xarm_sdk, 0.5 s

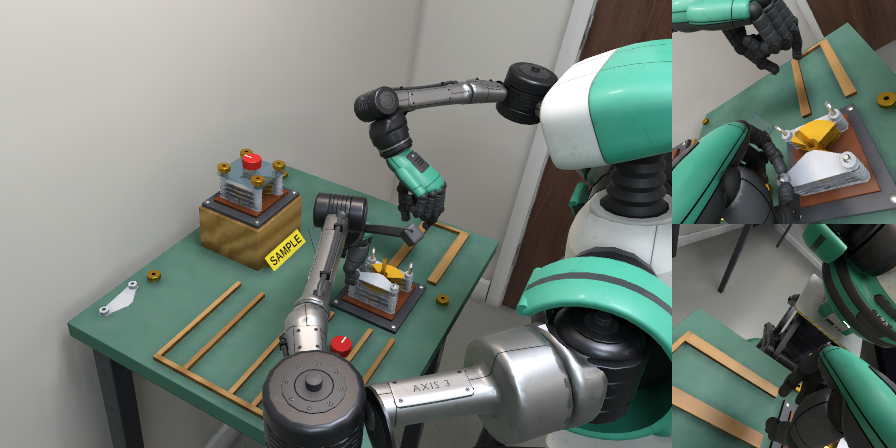R 396 -139 102, 1 1 -100, -100 3 -1, 14, tips 15 26 125, 15 67 125, 6 44 75, -10 40 66, -21 39 60. L 438 14 55, 1 -2 -100, -26 97 -2, 3, tips 18 -33 106, 19 -57 108, 7 -45 63, -10 -42 56, -22 -42 51. Base. Camera 127 748 709, 36 -74 -57, -87 -48 8
right.set_servo_cartesian([395.7, -139.5, 102.1, -179.7, 0.7, -92.0])
right.set_gripper_position(123)
right.move_thumb(15.0, 26.2, 124.6)
right.move_index(15.0, 66.6, 125.1)
right.move_middle(6.0, 43.6, 74.6)
right.move_ring(-9.8, 39.8, 65.9)
right.move_little(-21.1, 38.7, 60.0)
left.set_servo_cartesian([438.1, 14.0, 55.4, -178.9, 0.1, -165.2])
left.set_gripper_position(27)
left.move_thumb(17.8, -33.3, 106.4)
left.move_index(19.0, -57.5, 108.2)
left.move_middle(6.5, -45.2, 62.7)
left.move_ring(-10.0, -42.2, 56.1)
left.move_little(-21.8, -41.6, 51.1)
base.move(0.0, 0.0, 0.0)

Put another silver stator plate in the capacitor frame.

right.set_servo_cartesian([395.8, -139.5, 102.0, -179.7, 0.7, -92.0])
right.set_gripper_position(120)
right.move_thumb(15.2, 26.5, 124.6)
right.move_index(14.7, 67.0, 125.1)
right.move_middle(5.8, 43.5, 75.0)
right.move_ring(-9.9, 40.2, 65.1)
right.move_little(-20.8, 38.7, 59.9)
left.set_servo_cartesian([438.3, 14.0, 48.4, -178.9, 0.1, -165.1])
left.set_gripper_position(40)
left.move_thumb(17.8, -31.7, 106.5)
left.move_index(18.7, -58.9, 108.3)
left.move_middle(6.6, -45.2, 62.6)
left.move_ring(-10.0, -41.5, 56.1)
left.move_little(-21.4, -41.6, 51.0)
base.move(0.1, 0.1, 0.0)
